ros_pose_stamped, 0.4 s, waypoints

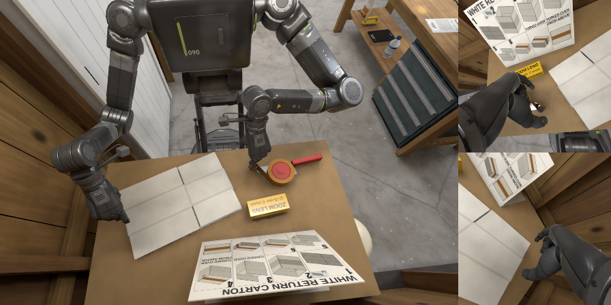R 506 -291 215, -5 -15 -99, 90 43 -11, 49, tips 15 3 124, 15 90 125, 6 44 75, -10 40 66, -22 39 60. L 342 107 192, -22 -23 -95, -91 -30 28, 49, tips 15 -3 124, 15 -90 125, 6 -43 75, -10 -40 66, -21 -39 60. Base. Camera 677 61 874, -46 -2 -89, 5 100 -4
right_pose: {position: {x: 0.5056, y: -0.2909, z: 0.2146}, orientation: {x: 0.529, y: 0.845, z: -0.078, w: 0.021}}
right_gripper: {position: 0.0489}
right_thumb: {thumb_x: 0.0153, thumb_y: 0.0030, thumb_z: 0.1241}
right_index: {index_x: 0.0154, index_y: 0.0904, index_z: 0.1249}
right_middle: {middle_x: 0.0061, middle_y: 0.0435, middle_z: 0.0747}
right_ring: {ring_x: -0.0100, ring_y: 0.0398, ring_z: 0.0663}
right_little: {little_x: -0.0217, little_y: 0.0394, little_z: 0.0597}
left_pose: {position: {x: 0.3418, y: 0.1074, z: 0.1920}, orientation: {x: 0.806, y: -0.569, z: -0.022, w: 0.161}}
left_gripper: {position: 0.0488}
left_thumb: {thumb_x: 0.0154, thumb_y: -0.0030, thumb_z: 0.1241}
left_index: {index_x: 0.0154, index_y: -0.0904, index_z: 0.1249}
left_middle: {middle_x: 0.0060, middle_y: -0.0433, middle_z: 0.0747}
left_ring: {ring_x: -0.0098, ring_y: -0.0399, ring_z: 0.0664}
left_little: {little_x: -0.0209, little_y: -0.0393, little_z: 0.0599}
base: {forward: 0.0000, left: 0.0000, turn_left: 0.000}

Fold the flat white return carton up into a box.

right_pose: {position: {x: 0.5174, y: -0.3895, z: 0.0794}, orientation: {x: 0.553, y: 0.816, z: 0.091, w: -0.139}}
right_thumb: {thumb_x: 0.0153, thumb_y: 0.0030, thumb_z: 0.1240}
right_middle: {middle_x: 0.0061, middle_y: 0.0443, middle_z: 0.0743}
right_ring: {ring_x: -0.0101, ring_y: 0.0397, ring_z: 0.0663}
right_little: {little_x: -0.0215, little_y: 0.0395, little_z: 0.0597}
left_pose: {position: {x: 0.3284, y: 0.0464, z: 0.1011}, orientation: {x: 0.821, y: -0.539, z: -0.028, w: 0.187}}
left_thumb: {thumb_x: 0.0153, thumb_y: -0.0029, thumb_z: 0.1240}
left_middle: {middle_x: 0.0068, middle_y: -0.0433, middle_z: 0.0743}
left_ring: {ring_x: -0.0099, ring_y: -0.0397, ring_z: 0.0663}
left_little: {little_x: -0.0206, little_y: -0.0393, little_z: 0.0601}
base: {forward: -0.0001, left: 0.0000, turn_left: 0.000}
